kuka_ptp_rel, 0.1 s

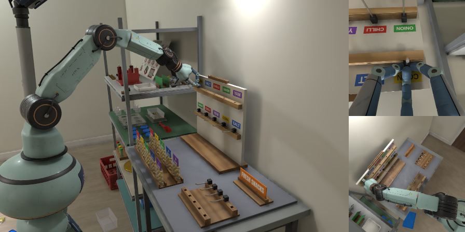R joints -19 37 72 -41 21 -7, 758 207 346, 77 4 -64, 32 84 44, 11, tips 0 -15 147, 14 9 147, 8 -5 130. Torso joints 312. Base. Camera 102 -1073 636, 35 88 -31, 92 -38 -4

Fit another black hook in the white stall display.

GRIP(23.6)
SET_thumb({thumb_x 0.0, thumb_y 0.7, thumb_z -1.6})
SET_index({index_x 1.0, index_y 0.5, index_z -0.5})
